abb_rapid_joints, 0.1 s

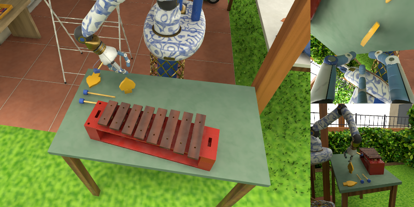R joints 14 47 -39 106 44 78 73, 359 -169 152, -12 58 -81, -89 -43 -17, 36, tips 0 -26 147, 23 13 147, -22 13 147. Torso joints 588. Base. Camera 1114 102 901, -60 -9 -79, -16 99 0
MoveAbsJ [14.0,47.3,-38.9,106.2,43.5,78.5,73.4], vmax, fine, tool0;
g_MoveTo 36.0;
Set_thumb [0.0,-25.8,146.7];
Set_index [23.0,13.0,146.8];
Set_middle [-22.4,13.0,146.9];
Set_torso [588.4];
Set_base [0.0,0.0,0.0];

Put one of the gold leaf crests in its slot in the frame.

MoveAbsJ [1.6,43.1,-43.9,111.3,41.0,66.7,83.0], vmax, fine, tool0;
g_MoveTo 35.8;
Set_thumb [0.0,-25.9,146.8];
Set_middle [-22.3,13.0,146.9];
